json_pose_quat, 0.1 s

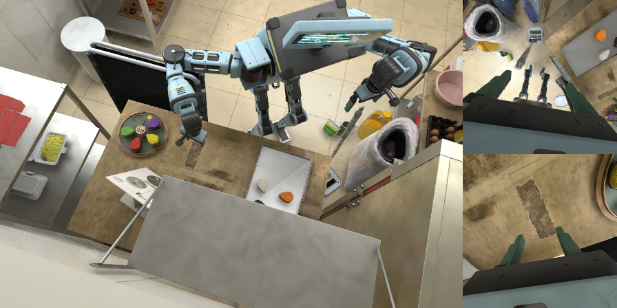R 217 -580 898, -1 -1 -100, -76 -65 2, 64. L 430 40 1203, 0 0 -100, 0 -100 0, 110. Base. Camera 798 -651 2247, -32 14 -94, 37 93 1
{"right": {"position": [0.217, -0.580, 0.898], "rotation": [0.009, 0.908, -0.418, -0.004], "gripper": 0.064}, "left": {"position": [0.430, 0.040, 1.203], "rotation": [0.000, -1.000, 0.000, 0.000], "gripper": 0.110}, "base": [0.000, 0.000, 0.000]}

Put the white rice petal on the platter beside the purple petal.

{"right": {"position": [0.268, -0.542, 0.897], "rotation": [0.005, 0.935, -0.354, -0.003]}}
